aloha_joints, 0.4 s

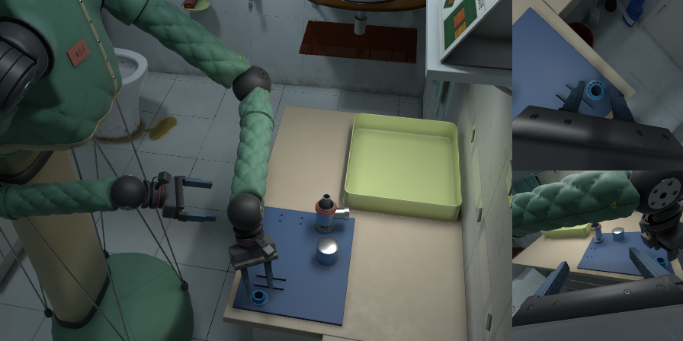R joints -37 -3 -7 141 -158 36 -30, 456 -116 965, 90 32 -31, 34 -94 0, 110. L joints 49 9 -85 95 -140 69 25, 617 -273 844, 20 -35 -91, -87 -50 0, 46. Torso joints 851. Camera 821 -1106 2050, -17 71 -69, 98 20 -3
[0.859, 0.162, -1.475, 1.654, -2.448, 1.211, 0.432, 0.42, -0.652, -0.058, -0.130, 2.454, -2.756, 0.624, -0.530, 1.00, 0.851]

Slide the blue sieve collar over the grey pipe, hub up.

[0.849, 0.161, -1.482, 1.639, -2.458, 1.194, 0.428, 0.42, -0.652, -0.058, -0.130, 2.454, -2.756, 0.624, -0.530, 1.00, 0.851]
